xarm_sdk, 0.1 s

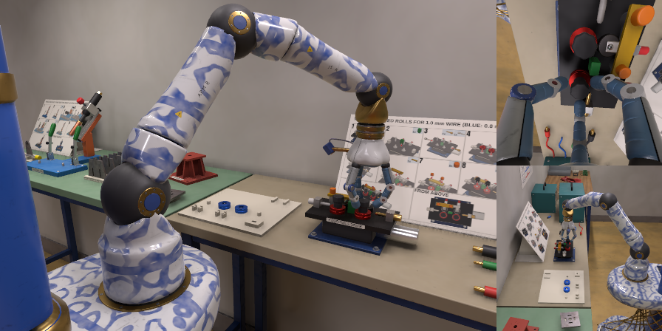R 479 -275 97, 0 1 -100, 91 -43 -1, 37, tips 0 -26 147, 23 13 147, -22 14 146. Base. Camera -300 -450 389, 82 52 -26, 53 -85 -2
arm.set_servo_cartesian([479.0, -274.9, 97.5, -179.5, -0.4, 64.8])
arm.set_gripper_position(220)
arm.move_thumb(0.0, -26.4, 146.5)
arm.move_index(23.4, 12.6, 146.6)
arm.move_middle(-22.1, 13.8, 146.2)
base.move(0.0, 0.0, 0.0)

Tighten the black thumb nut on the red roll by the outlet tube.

arm.set_servo_cartesian([479.1, -274.9, 104.2, -179.5, -0.3, 64.3])
arm.set_gripper_position(219)
arm.move_thumb(0.0, -26.9, 146.6)
arm.move_index(24.2, 12.3, 146.7)
arm.move_middle(-23.1, 12.8, 146.2)
